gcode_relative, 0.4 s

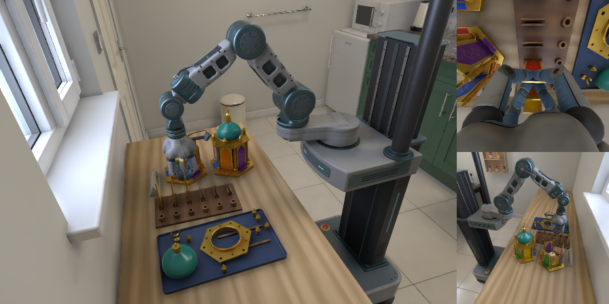R 621 -47 123, 0 0 -100, 74 67 0, 8, tips 0 -13 156, 13 0 156, 0 13 156, -13 0 157. Base. Camera 665 800 730, -20 -82 -54, -96 28 -7

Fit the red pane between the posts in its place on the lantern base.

G91 G1 X0.0 Y0.0 Z2.9 A0.0 B0.0 C0.0 S0.0
M100 (thumb) 0.0 2.9 -1.7
M100 (index) -4.0 0.0 -3.0
M100 (middle) 0.0 -4.3 -3.4
M100 (ring) 4.4 0.0 -3.4
